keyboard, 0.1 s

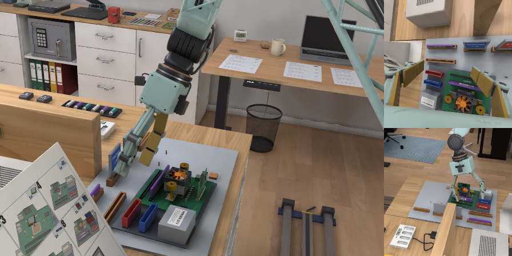R -107 566 895, -35 90 -25, 27 35 90, 144. Base. Camera 682, 3 45 89, 100 -7 0

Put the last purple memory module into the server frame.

> a9 r1 s6 i2 e1 j2
